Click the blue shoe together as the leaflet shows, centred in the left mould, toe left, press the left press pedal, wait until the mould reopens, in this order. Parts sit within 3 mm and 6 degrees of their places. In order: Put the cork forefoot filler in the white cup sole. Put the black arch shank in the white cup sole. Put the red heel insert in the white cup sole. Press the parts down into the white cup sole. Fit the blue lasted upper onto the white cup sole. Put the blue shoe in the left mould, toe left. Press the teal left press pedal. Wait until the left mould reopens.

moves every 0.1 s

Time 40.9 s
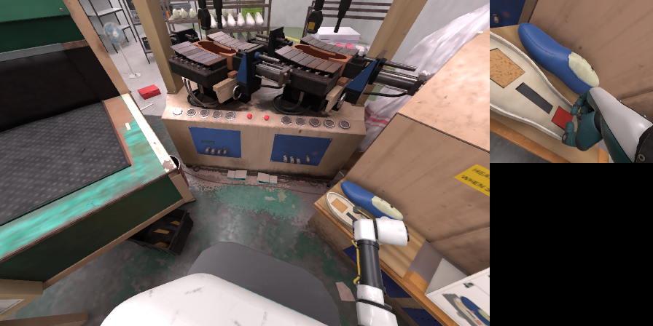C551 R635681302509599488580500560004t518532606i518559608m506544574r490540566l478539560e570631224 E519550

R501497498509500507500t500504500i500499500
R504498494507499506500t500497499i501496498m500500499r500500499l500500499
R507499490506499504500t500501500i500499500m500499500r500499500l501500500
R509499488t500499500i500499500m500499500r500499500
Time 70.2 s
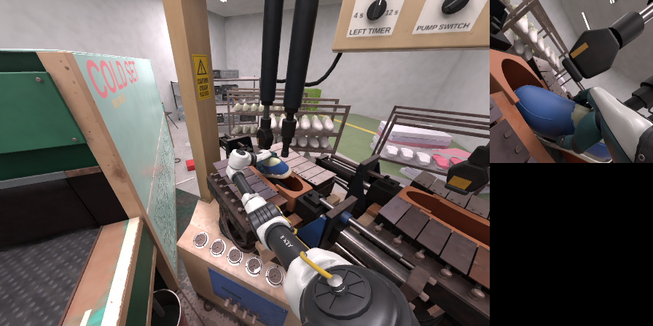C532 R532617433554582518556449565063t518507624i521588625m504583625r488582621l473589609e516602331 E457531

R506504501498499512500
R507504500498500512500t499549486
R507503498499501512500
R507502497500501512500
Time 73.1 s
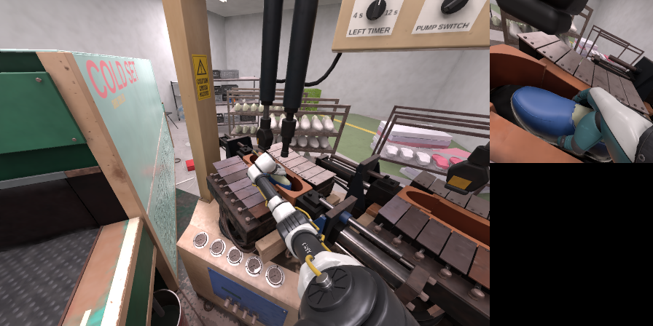C532 R539638434493596526583491556063t516508624i520588625m503584625r487584621l473589609e538608328 E457531

R500498498
hold
hold
R500501498t503537493i500481499m501489498r500495500
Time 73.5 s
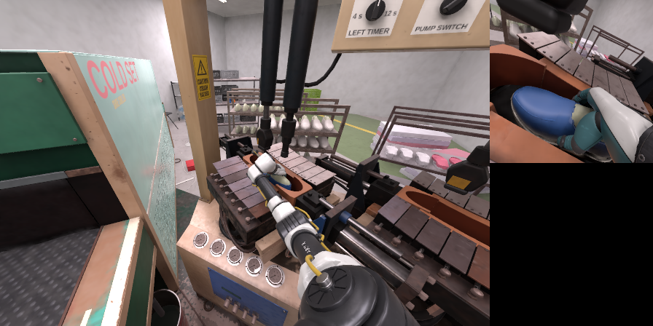C532 R539638434493596526583491556063t516508624i520588625m504584625r487584621l473589609e538608329 E457531

R500500498t501513499i500494500m500496499r500498500
Rt500499500i500501500m500501500r500501500l500501500
Rt500497500i500503500m500503500r500503500l500503499
Rt500496499i500505500m500505500r500505500l500505498
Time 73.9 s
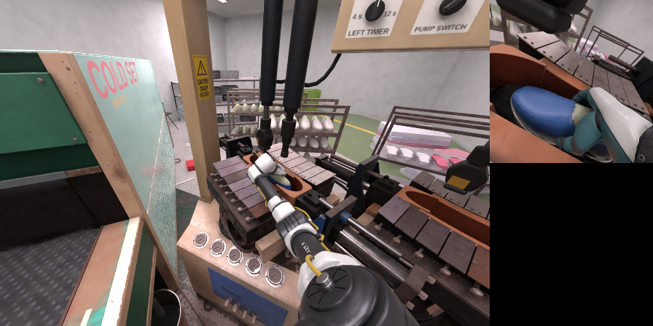C532 R539638435493596526583491556068t516504624i521590625m504586625r487585621l473589609e538608329 E457531

Rt499488499i500510500m500513500r500512500l500508497
Rt499492500i500509500m500509501r500508500
Rt499497500i500502500m500503500r500504500l499503499
R499496498t499502500i500495500
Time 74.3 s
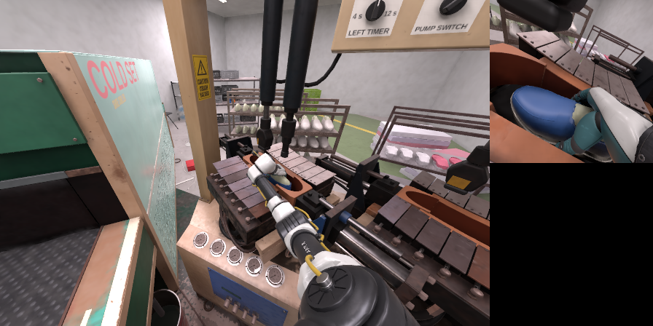C532 R539639434493596526583491555086t516497624i521600625m504596625r487594622l473596607e538608329 E457531

R500491498i500494500m501497500
R500485499501500499500t499502501m500499500
R499481500504501497500
R497479501506501495500t500501500
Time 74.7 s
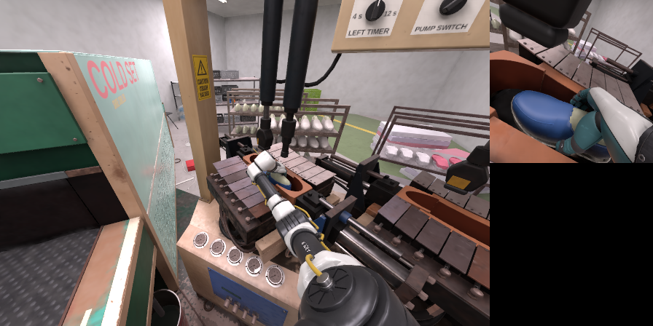C532 R539634435495596528583488555079t515500625i521593626m504593625r487594622l472595607e538607329 E457531

R496478502507501494500
R495477503508502493500
R492477502509502492500
R488475500510501492500
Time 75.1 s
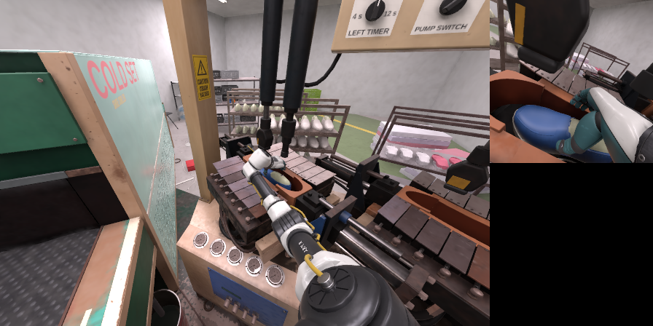C532 R537625437506592539582473551078t515500624i521593626m504593625r487594622l472595607e534608329 E457531

R479472495510501492500
R470470488509501492500
R463471480507500493500
R461474475505500495500
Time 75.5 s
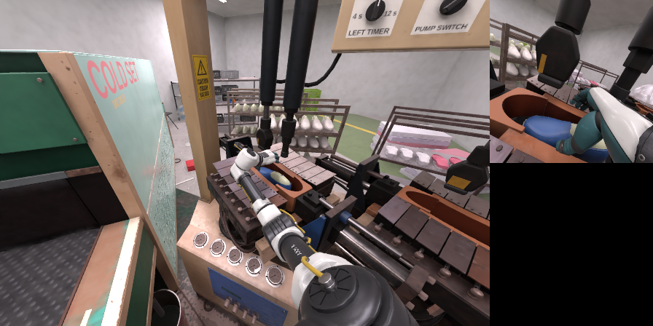C532 R526613433516585551578458545078t515500624i521593626m504593625r487594622l472595607e526611327 E457531

R461477471503500496500
R462480468501500496500
R465482466499499496500
R466484465498499497500
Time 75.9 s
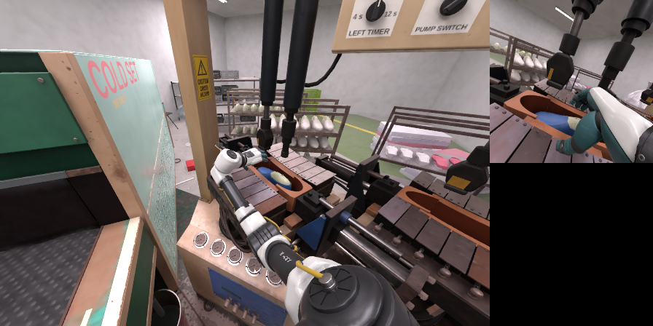C532 R510604420521582553575452545078t515500624i521593626m504593625r487594622l472595607e515615322 E457531

R469485467498499497500
R472487471498499497500
R476488475498499498500
R481490480499500498500
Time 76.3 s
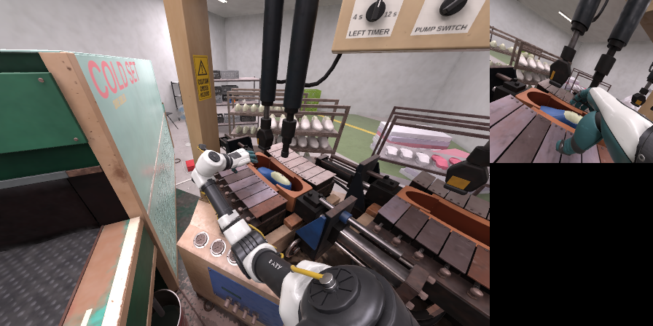C532 R497599408524583551573450547078t515500624i521593626m504593625r487594622l472595607e504617316 E457531

R489494488499500499500
hold
hold
hold
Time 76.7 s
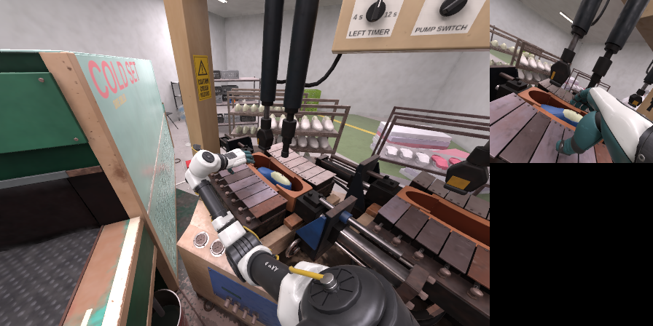C532 R495598405525583550572450548078t515500624i521593626m504593625r487594622l472595607e501617315 E457531

hold
hold
hold
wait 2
B496501500
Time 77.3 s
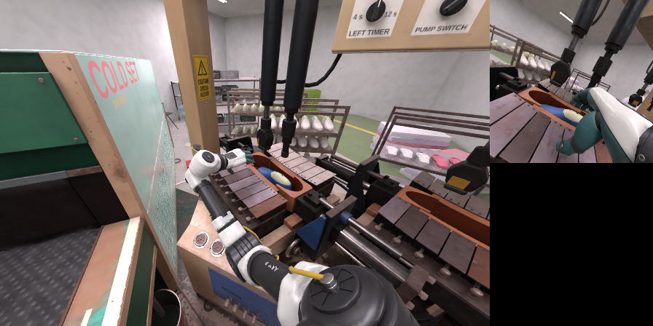C532 R495598405525583550572450548078t515500624i521593626m504593625r487594622l472595607e501617315 E457531

B486503500
B472505500
B459508499
B449510499
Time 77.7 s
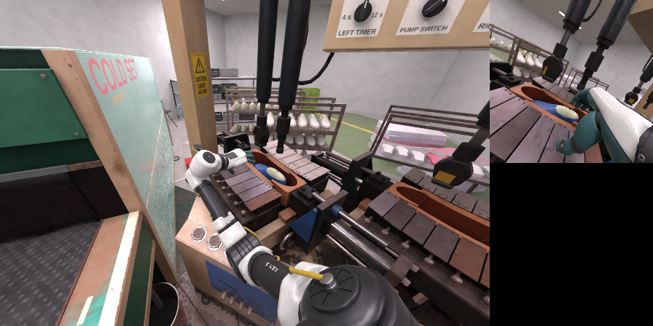C532 R496598404525583550572450548078t515500624i521593626m504593625r487594622l472595607e501617315 E457531

R502495494 B444511499
B443511500
B449510500
B459508499
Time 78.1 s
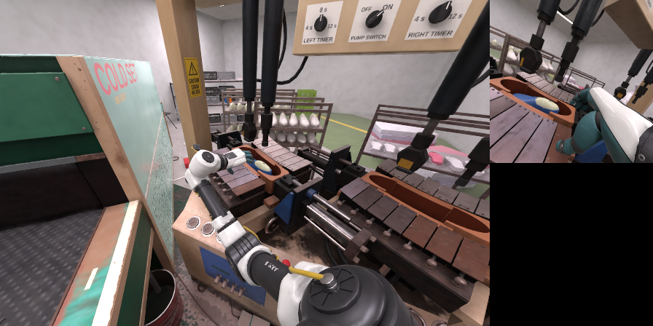C532 R494597406524583550573450547078t515500624i521593626m504593625r487594622l472595607e498617319 E457531

B470506499
B484503500
hold
hold
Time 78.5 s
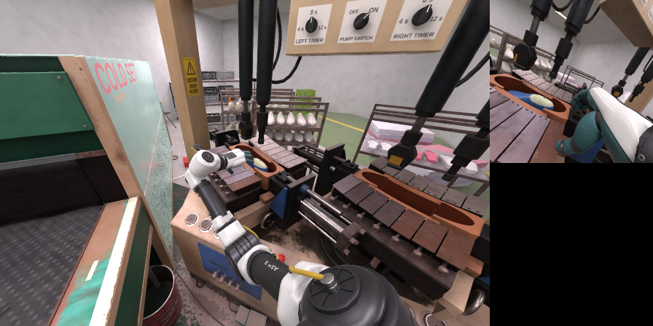C532 R494598407524583550572450548078t515500624i521593626m504593625r487594622l472595607e500616316 E457531

hold
hold
hold
hold
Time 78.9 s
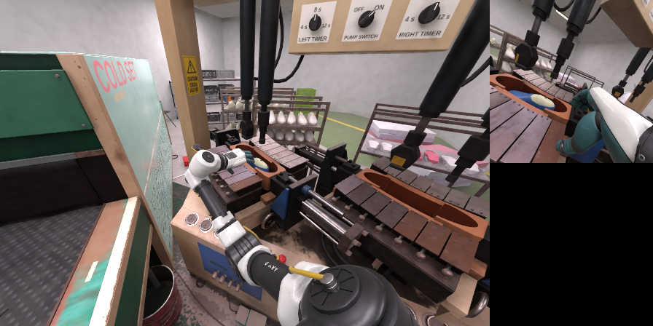C532 R495598405524583550572450548078t515500624i521593626m504593625r487594622l472595607e501617315 E457531

hold
hold
hold
R500500498
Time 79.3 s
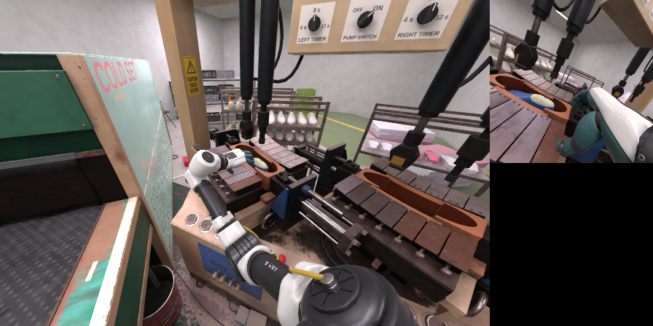C532 R494598406525583550572450548078t515500624i521593626m504593625r487594622l472595607e501616315 E457531

R500507491497499500500
R500517485494497501500
R499525479492496502500
R499531475490495502500
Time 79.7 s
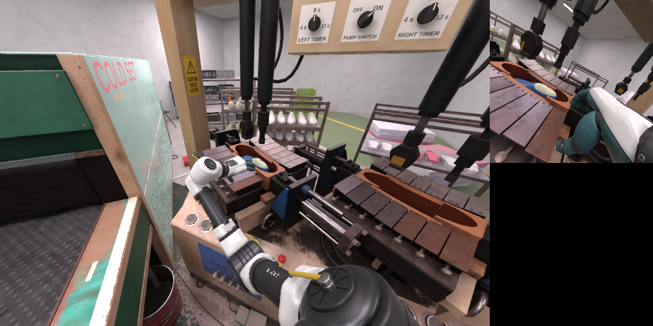C532 R494607399521588543571456555078t515500624i521593626m504593625r487594622l472595607e503621311 E457531

R499535471488494502500
R500536468487494501500
R501536465486493502500
R502535464486493502500
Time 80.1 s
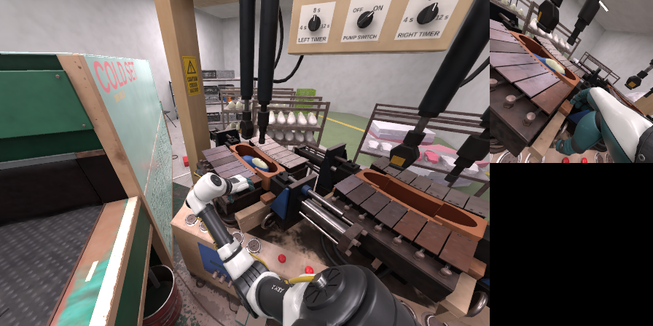C532 R494624385515595527565471570078t515500624i521593626m504593625r487594622l472595607e507629301 E457531

R503534463486493502500
R503533464486492502500
R502535471487490501500
R500538478487488499500
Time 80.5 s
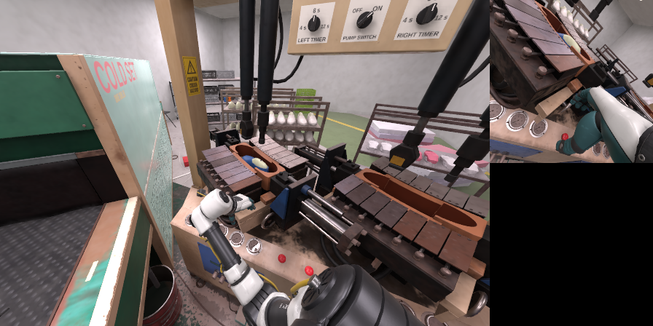C532 R495640371511599509555487582078t515500624i521593626m504593625r487594622l472595607e514636290 E457531

R498539485488487498500
R497541489489486498500
R497543489489486498500
R498543487489486499500
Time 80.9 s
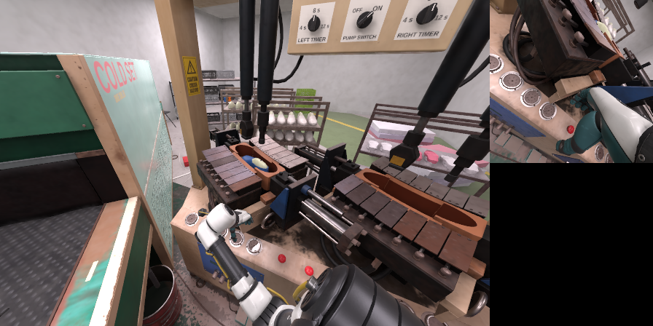C532 R494659365514599493536501593078t515500624i521593626m504593625r487594622l472595607e520639283 E457531

R500543483488486500500
R502544480488487501500
R503544478489487501500
R503545476489487502500
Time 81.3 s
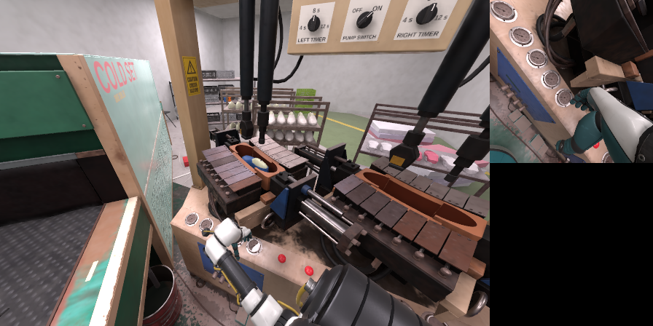C532 R495679356516596479516518597078t515500624i521593626m504593625r487594622l472595607e527640277 E457531

R504545476489487502500
R505544478490487502500
R506546482491486503500
R507548486492485503500
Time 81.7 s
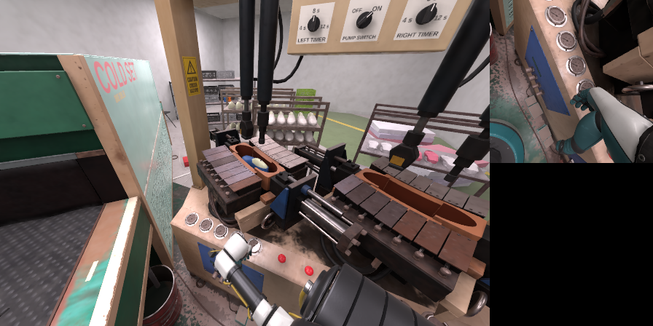C532 R498700347518593468495534594078t515500624i521593626m504593625r487594622l472595607e533641272 E457531

R509548487494485503500
R511547486495486503500
R514545484495488504500
R517544482496488504500
